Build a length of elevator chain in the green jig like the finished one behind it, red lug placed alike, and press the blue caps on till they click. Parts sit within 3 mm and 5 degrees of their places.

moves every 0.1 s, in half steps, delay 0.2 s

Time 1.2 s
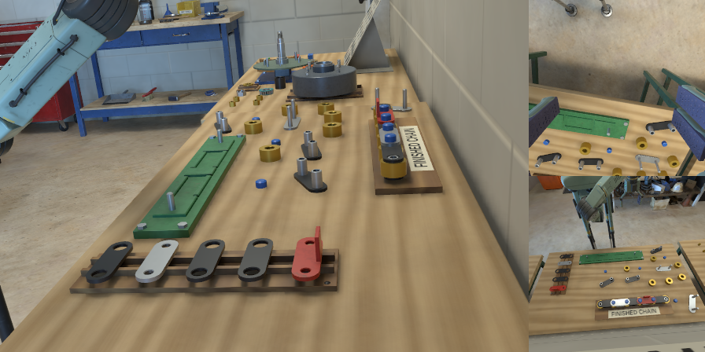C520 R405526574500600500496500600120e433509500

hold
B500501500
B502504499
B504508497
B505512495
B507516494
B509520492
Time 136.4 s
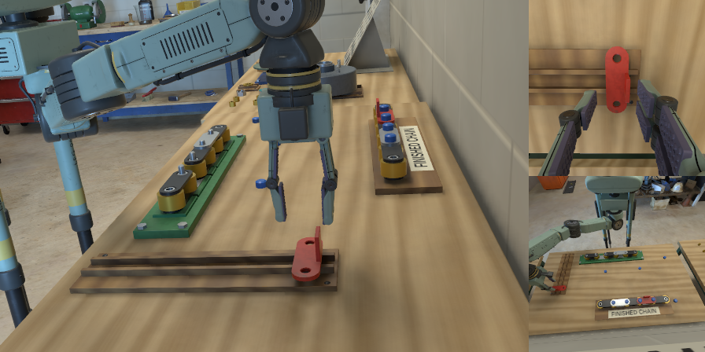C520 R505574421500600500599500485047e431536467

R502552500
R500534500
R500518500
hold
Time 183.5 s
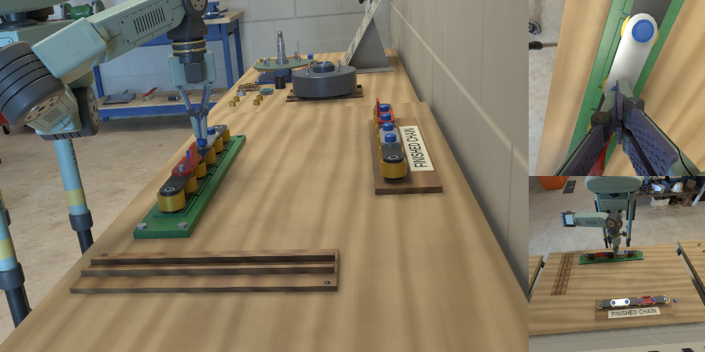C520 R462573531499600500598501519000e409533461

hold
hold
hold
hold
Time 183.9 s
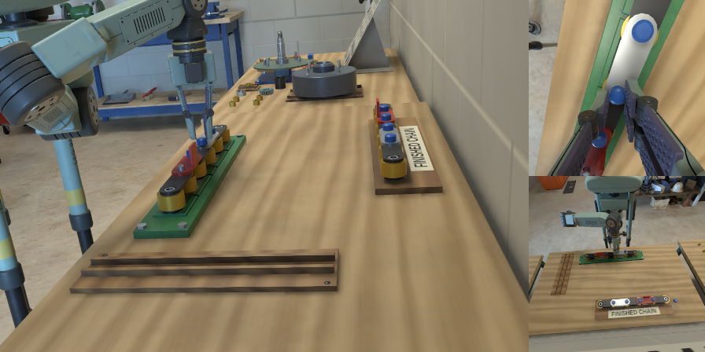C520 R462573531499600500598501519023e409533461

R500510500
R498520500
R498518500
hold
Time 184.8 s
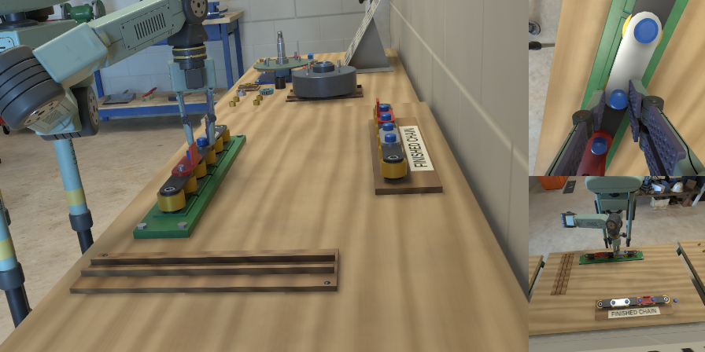C520 R462576531499600500598501519027e409534461

hold
hold
hold
hold
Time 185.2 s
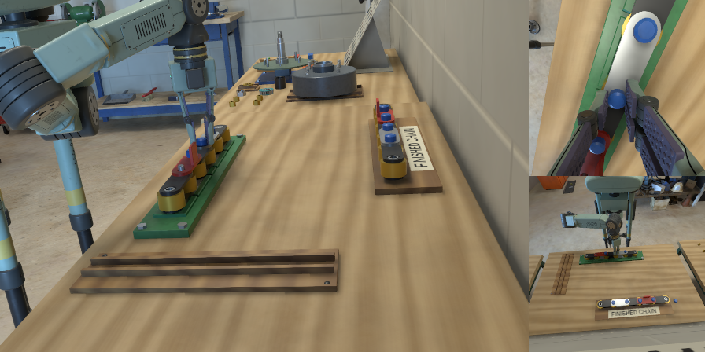C520 R462576531499600500598501520019e409534461

R498496500
hold
hold
R500496500500502500513
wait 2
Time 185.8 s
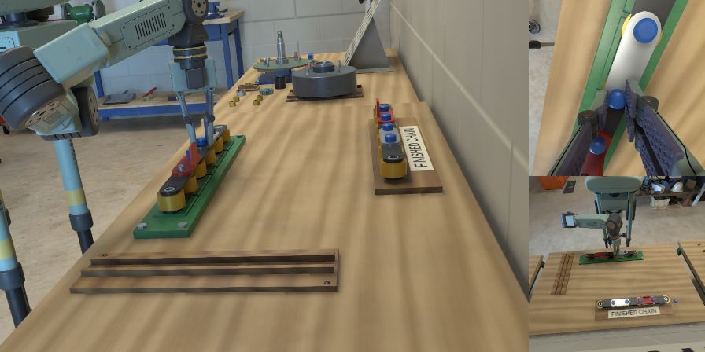C520 R462576531499600500598501520019e409534461

hold
hold
hold
R500496500
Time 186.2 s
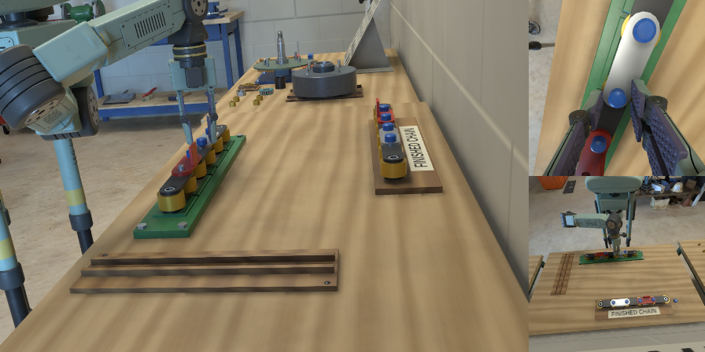C520 R462576531499600500598501519032e409534461

R498482500
R498464500
R500456500
R502458500
R500474500
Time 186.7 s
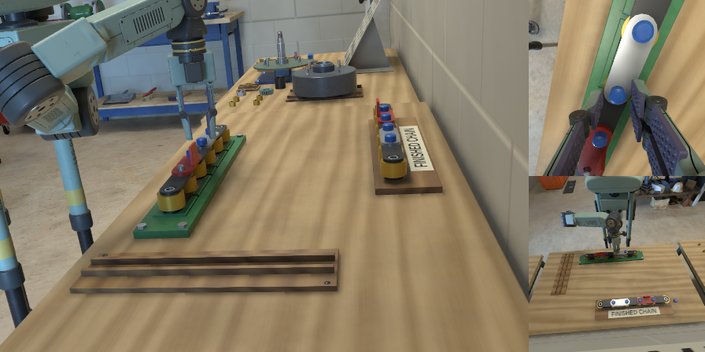C520 R462572531499600500598501519032e409532461

hold
hold
hold
hold
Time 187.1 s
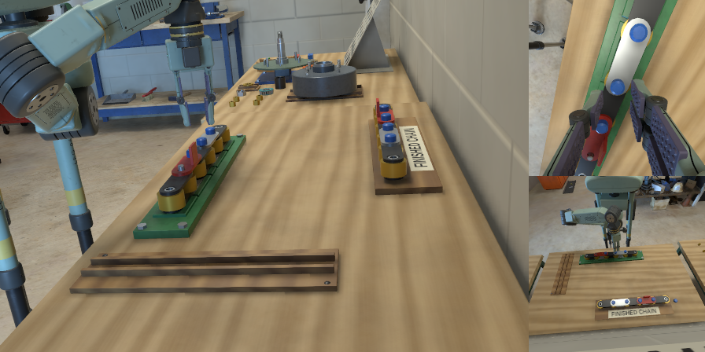C520 R462566531499600500598501519032e409530462

hold
B506506500
B515515500
B525525501
B531530501
B531531501
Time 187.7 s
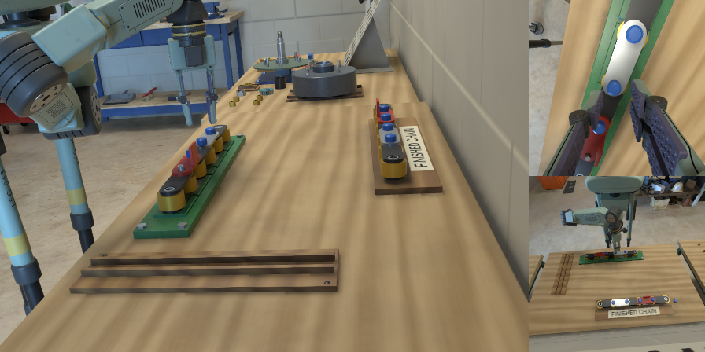C520 R464566533500600500598500519032e412530464

B526526500
B515516500
hold
hold
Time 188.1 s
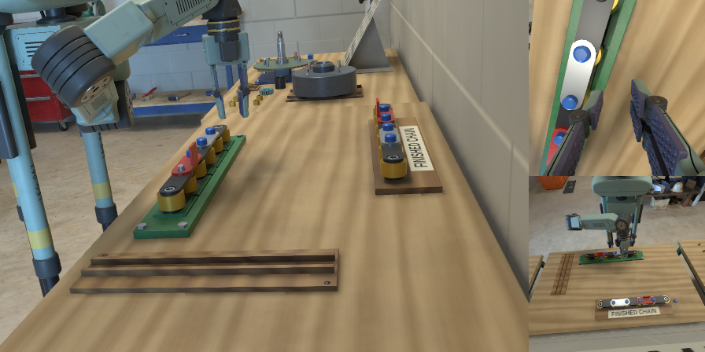C520 R480567542499600500598501519032e427530473

hold
hold
hold
hold
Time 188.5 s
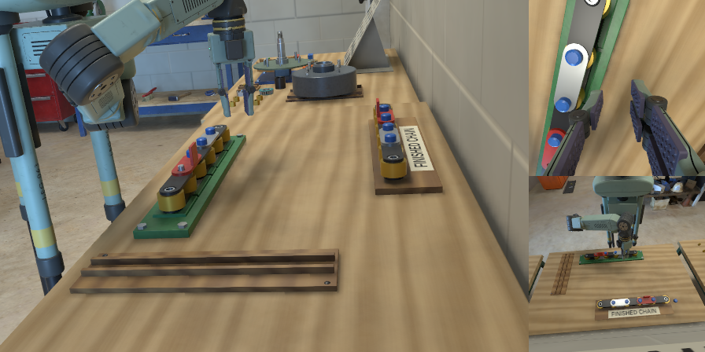C520 R481566543499600500598501519032e429530474

R524502517500502500500
R551506536500506500500
R575508551500508500500
R587510561500510500500
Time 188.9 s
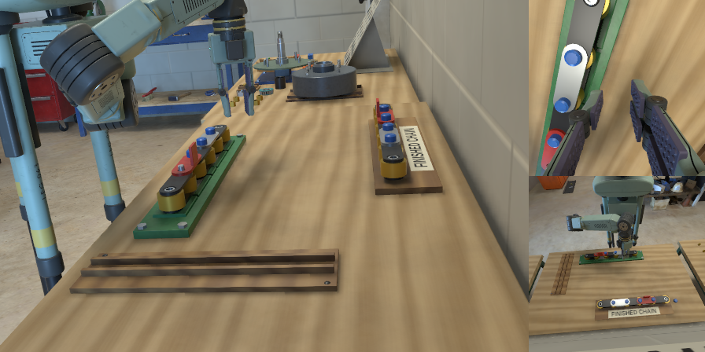C520 R482566544499600500598501519032e430529474

R593510568500512498500
R594510567500512498500e600492554
R597510569502512498500e606514557
R594510567502510498500e599514560
